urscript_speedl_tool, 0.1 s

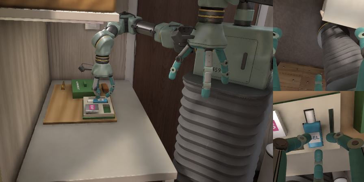R -134 424 1091, -1 100 1, 46 0 89, 35, tips 0 -25 147, 22 13 146, -22 13 146. L 179 195 629, 0 100 0, -81 0 58, 142, tips 0 82 147, 71 -41 147, -71 -41 147. Base. Camera 488, 2 34 94, 100 -6 0

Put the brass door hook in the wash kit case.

speedl(in_tool([0.097, -0.001, -0.016, 0.02, 0.02, 1.25]), a=5) # right
rq_move(193) # right
set_thumb([0.000, 0.040, 0.005]) # right
set_index([-0.028, -0.014, 0.005]) # right
set_middle([0.032, -0.016, 0.005]) # right
speedl(in_tool([0.000, 0.000, 0.000, 0.00, 0.00, 0.00]), a=5) # left
rq_move(0) # left
set_thumb([0.000, 0.000, 0.000]) # left
set_index([0.000, 0.000, 0.000]) # left
set_middle([0.000, 0.000, 0.000]) # left
set_base([0.000, 0.000, 0.00])
